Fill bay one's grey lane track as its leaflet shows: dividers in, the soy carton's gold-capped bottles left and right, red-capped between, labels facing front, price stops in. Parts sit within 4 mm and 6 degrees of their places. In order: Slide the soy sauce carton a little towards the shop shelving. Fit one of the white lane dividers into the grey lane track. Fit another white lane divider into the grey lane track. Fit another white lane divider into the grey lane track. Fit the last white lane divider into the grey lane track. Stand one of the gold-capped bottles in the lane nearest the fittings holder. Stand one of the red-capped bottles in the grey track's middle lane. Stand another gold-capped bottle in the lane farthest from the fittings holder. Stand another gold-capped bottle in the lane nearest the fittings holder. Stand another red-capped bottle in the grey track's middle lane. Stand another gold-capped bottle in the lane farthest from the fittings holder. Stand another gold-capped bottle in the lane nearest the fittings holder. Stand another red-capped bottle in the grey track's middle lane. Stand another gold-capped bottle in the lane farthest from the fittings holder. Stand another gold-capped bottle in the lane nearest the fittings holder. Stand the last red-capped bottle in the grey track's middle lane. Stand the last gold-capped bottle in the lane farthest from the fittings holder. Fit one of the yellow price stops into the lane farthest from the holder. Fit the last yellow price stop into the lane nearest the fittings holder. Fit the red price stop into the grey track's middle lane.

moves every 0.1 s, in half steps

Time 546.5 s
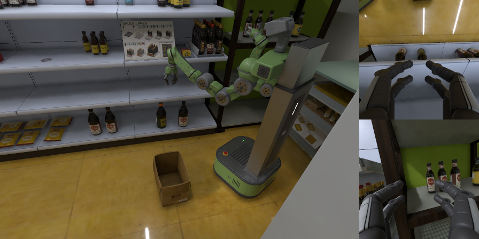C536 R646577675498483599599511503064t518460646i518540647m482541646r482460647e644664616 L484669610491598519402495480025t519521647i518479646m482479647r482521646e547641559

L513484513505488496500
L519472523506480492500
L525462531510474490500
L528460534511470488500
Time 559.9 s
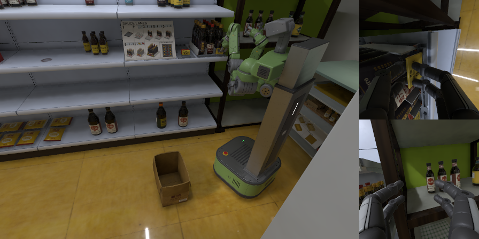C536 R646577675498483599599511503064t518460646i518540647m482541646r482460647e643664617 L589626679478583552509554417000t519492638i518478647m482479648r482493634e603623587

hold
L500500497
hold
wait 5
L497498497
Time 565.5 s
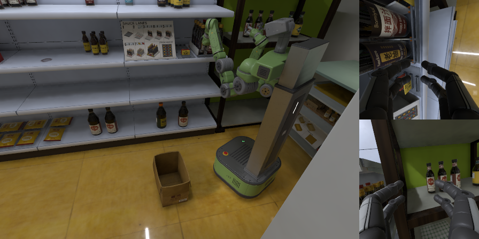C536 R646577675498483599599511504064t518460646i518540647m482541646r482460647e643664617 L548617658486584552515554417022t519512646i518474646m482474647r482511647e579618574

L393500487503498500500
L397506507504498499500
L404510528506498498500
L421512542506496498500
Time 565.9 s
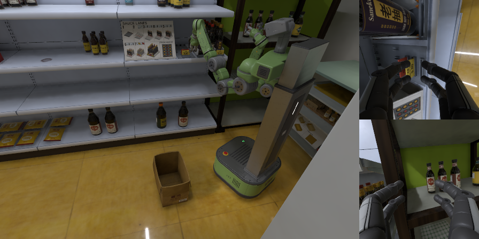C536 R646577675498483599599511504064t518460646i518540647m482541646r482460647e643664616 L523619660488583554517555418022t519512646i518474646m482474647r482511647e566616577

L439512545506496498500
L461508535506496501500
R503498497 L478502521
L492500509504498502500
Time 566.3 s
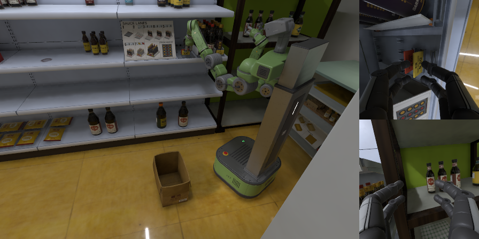C536 R646577675498483599599511504064t518460646i518540647m482541646r482460647e643664616 L515621667487582555519557420022t519512646i518474646m482474647r482511647e560613580

hold
L502500499
L502498499
hold
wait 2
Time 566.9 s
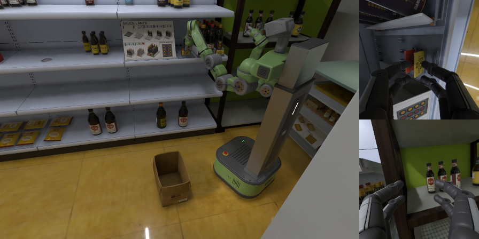C536 R646577675498483599599511503064t518460646i518540647m482541646r482460647e643664616 L515621667487582556519558420022t519512646i518474646m482474647r482511647e560613581

hold
L503498500
hold
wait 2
L500502503
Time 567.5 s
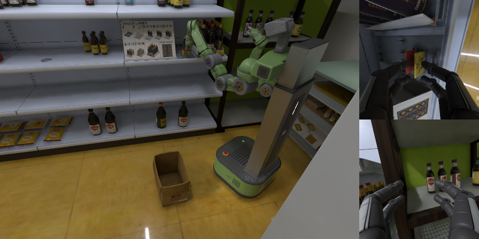C536 R646577675498483599599511504064t518460646i518540647m482541646r482460647e643664616 L515621668487582556519558420022t519512646i518474646m482474647r482511647e560613581

L499508508
L499516514
L498524517
L499530511
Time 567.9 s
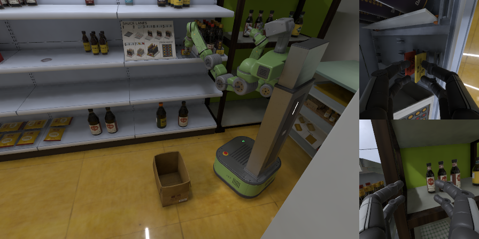C536 R646577675498483599599511504064t518460646i518540647m482541646r482460647e643664616 L515624671487582556519557420022t519512646i518474646m482474647r482511647e560614582

L500532503
L502526499
L502516496
L503508497
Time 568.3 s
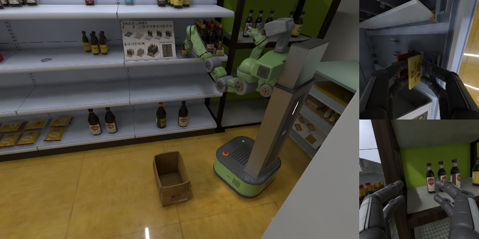C536 R646577675498483599599511504064t518460646i518540647m482541646r482460647e643664616 L515630671487582556519558420022t519512646i518474646m482474647r482511647e560619582

L502502499
hold
Lr500501500
hold
Lr500502500
Lt500486494i500505501m500505500r500492497
Lt500486493
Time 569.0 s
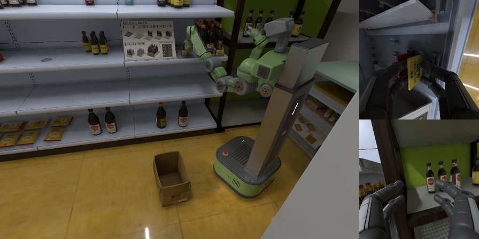C536 R646577675498483599599511503064t518460646i518540647m482541646r482460647e643664616 L515630671487582556519557420013t519505644i518476647m482476647r482508645e560619582

Lt500487493i500505500m500505500
Lt500490495i500504500m500503500
Li500502499
Lt500492497i500502500m500502500
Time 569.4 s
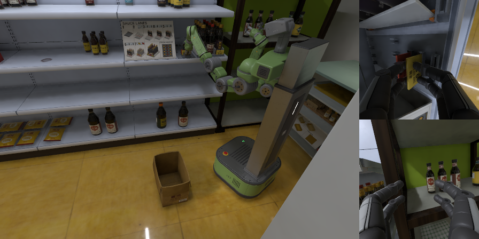C536 R646577675498483599599511504064t518460646i518540647m482541646r482460647e643664616 L515630671487582556519557420000t519495639i518478647m482479647r482503644e560619582

Lt500492497i500504499m500504499
Li500507498m500506498
L502498499500500500500t500492496i500508498m500507498
Lm500508498
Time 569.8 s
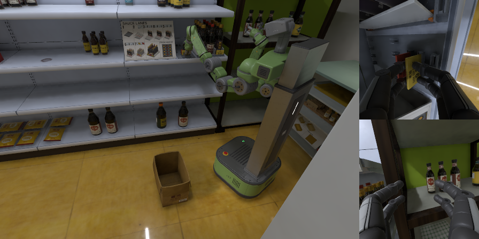C536 R646577675498483599599511504064t518460646i518540647m482541646r482460647e643664616 L515630671487582556519557420000t519493639i518478648m482478647r482503644e560619582

Lt500493495
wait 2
Lt500499497i500504498m500503498r500494496
Li500505498m500504498
Lt500499496i500506498
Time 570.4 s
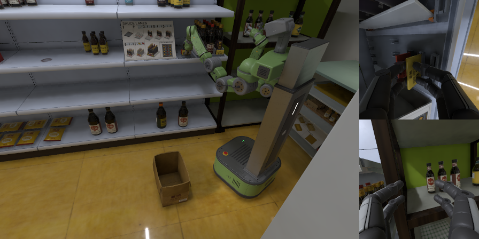C536 R646577675498483599599511503064t518460646i518540647m482541646r482460647e643664616 L515630671487582556519557420000t519494638i518479647m482479647r482499641e560619582

Lt500496496i500508498m500505498r500496497
Lt500495496m500507498r500494496
Lt500494498
hold
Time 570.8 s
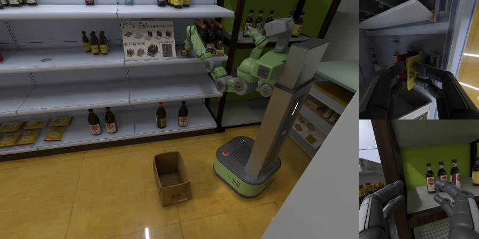C536 R646577675498483599599511503064t518460646i518540647m482541646r482460647e643664616 L515630671487582556519557420000t519494637i518480647m482479646r482498640e560619582

hold
Li500502499m500502500
Li500504498m500504499
Li500505498m500506499r500497498
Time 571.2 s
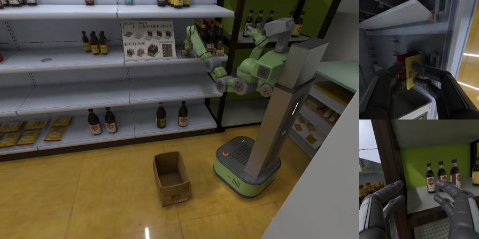C536 R646577675498483599599511504064t518460646i518540647m482541646r482460647e643664616 L515630671487582556519557420000t519492637i518478647m482478647r482496638e560619582

Li500507498r500499500
Li500508498m500508498
L502492499
L502486499
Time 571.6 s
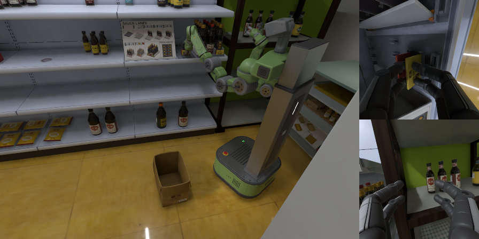C536 R646577675498483599599511504064t518460646i518540647m482541646r482460647e643664616 L515630671487582556519557420000t519492637i518478647m482478647r482496639e560619582

L502478499
L502472499
L502474499
L500482497i500503499m500501499
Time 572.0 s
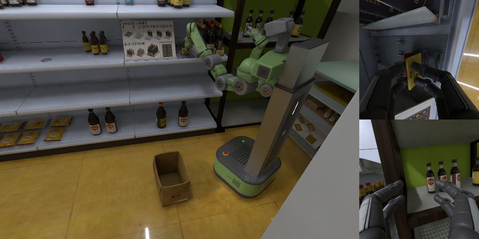C536 R646577675498483599599511503064t518460646i518540647m482541646r482460647e643664616 L515625671487582556519557420000t519492637i518478647m482480647r482497639e560614582

Li500505499m500502499
Li500507498
L502498499i500508498m500504498
Lm500505498
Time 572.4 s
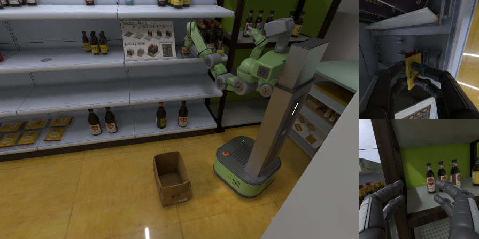C536 R646577675498483599599511503064t518460646i518540647m482541646r482460647e643664616 L514624671487582556519557420000t519491637i518478647m482479647r482496639e560613582

Lm500507498
hold
hold
L507498489
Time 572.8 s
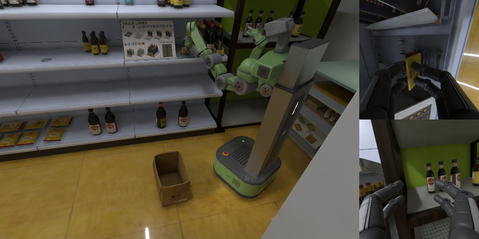C536 R646577675498483599599511504064t518460646i518540647m482541646r482460647e643664616 L515624671487582556519557420000t519491637i518478647m482479647r482497639e560613583

L513496479498502501500
L525494464496504501500
L537492451493504501500
L553492448493506501500
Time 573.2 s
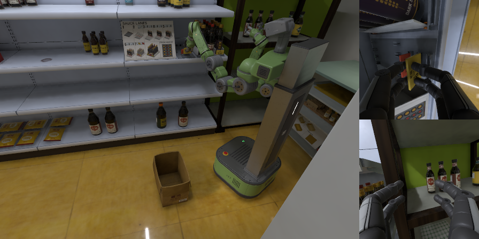C536 R646577675498483599599511503064t518460646i518540647m482541646r482460647e643664616 L519623665487583554517556419000t519491637i518478647m482480647r482497639e563616579

L567494455494506499500
L584498480494504499500
L598500505
L602500520
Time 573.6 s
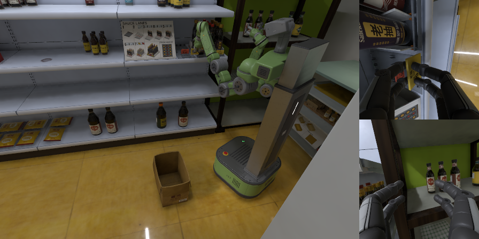C536 R646577675499483599599511503064t518460646i518540647m482541646r482460647e643664616 L536622660488584553514554417000t519491637i518478647m482480647r482497639e572620576

L593502524
L570504531497500503500
L544506534498500507500
L520506530499500508500
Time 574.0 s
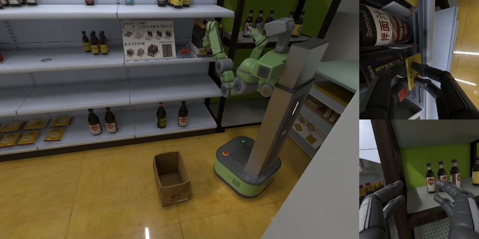C536 R646577675499483599599511503064t518460646i518540647m482541646r482460647e643664616 L550623666486585551514553416000t519491637i518478647m482480647r482497639e581620580

L505506522498500507500
L500502510
hold
L499498496501500502500
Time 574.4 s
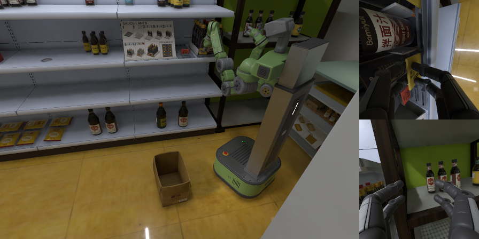C536 R646577675498483599599511503064t518460646i518540647m482541646r482460647e643664616 L552625670483585550512552415000t519491637i518478647m482480647r482497639e582620582

hold
hold
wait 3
L499500498
hold
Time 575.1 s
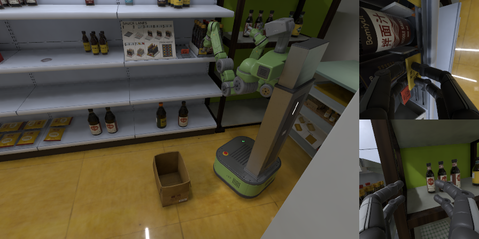C536 R646577675498483599599511503064t518460646i518540647m482541646r482460647e643664616 L551625670483585550511552416000t519491637i518478647m482480647r482497639e582621582

L500498497
hold
L500498497
L500500497500502500500
L500500497500504503500
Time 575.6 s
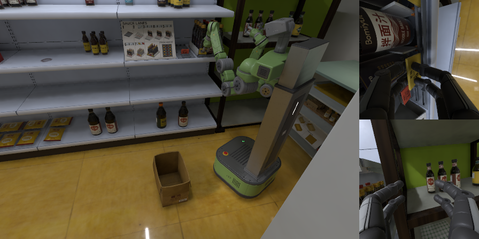C536 R646577675498483599599511504064t518460646i518540647m482541646r482460647e643664616 L551625670483585550510552415000t519491637i518478647m482480647r482497639e582621582

L500504497499504506500
L500508497500502503500
L500510497
L500506497
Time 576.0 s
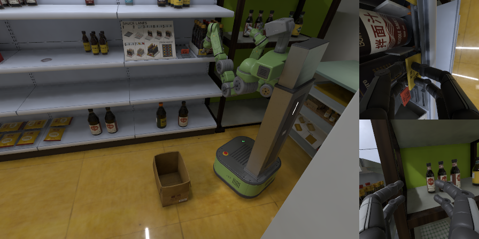C536 R646577675498483599599511504064t518460646i518540647m482541646r482460647e643664616 L551627670482585550508552415000t519491637i518478647m482480647r482497639e582622582

L500504497
hold
hold
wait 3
L504498499
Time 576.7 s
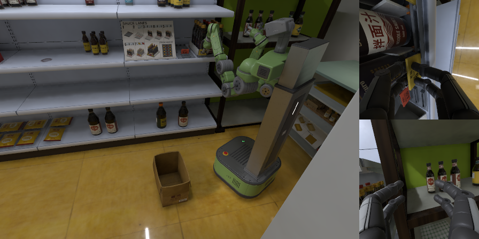C536 R646577675498483599599511503064t518460646i518540647m482541646r482460647e643664616 L551627670482585550508552415000t519491637i518478647m482480647r482497639e582623582

L510500500
L511502501500500497500
L507504499502500493500
L502506499504500489500
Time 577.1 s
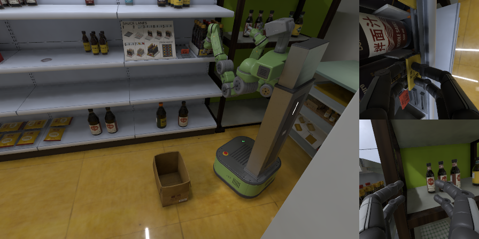C536 R646577675498483599599511504064t518460646i518540647m482541646r482460647e643664616 L553628670485585551510553416000t519492637i518478647m482480647r482497639e582623582

L497510497503502487500
L497510497501502492500i500504499m500501500
L499510498i500506498m500502500
L499506498i500507498
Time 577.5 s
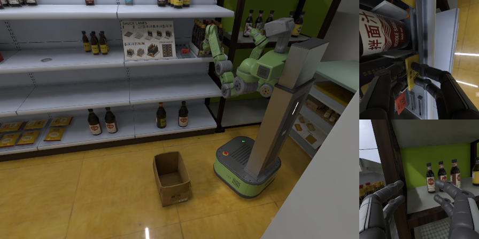C536 R646577675498483599599511504064t518460646i518540647m482541646r482460647e643664616 L552630670489585552512553416000t519491637i518477647m482479647r482497639e581624581

L500502497i500508498m500505499
Lm500506498
Lt500498499m500506498
hold
hold
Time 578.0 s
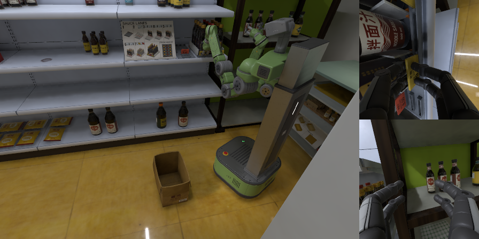C536 R646577675498483599599511503064t518460646i518540647m482541646r482460647e643664616 L552630670489585552512553416000t519491637i518477647m482480647r482497639e580624581

Lt500514508i500497500m500495500r500507504
Li500495500m500496500
Lt500514508i500495500m500496499r500507504
Lt500513505i500497500m500496500r500508503
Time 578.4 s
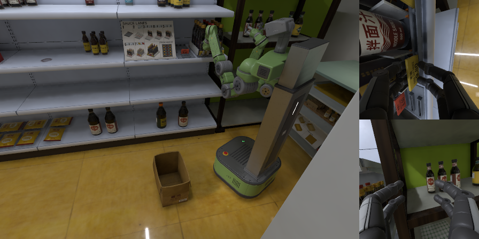C536 R646577675498483599599511503064t518460646i518540647m482541646r482460647e643664616 L552630670489585552512553416016t519506645i518473648m482476647r482504643e580624581

Lt500509503i500500499r500508503
Lt500505501m500498500
Lr500504502
Lt500499499
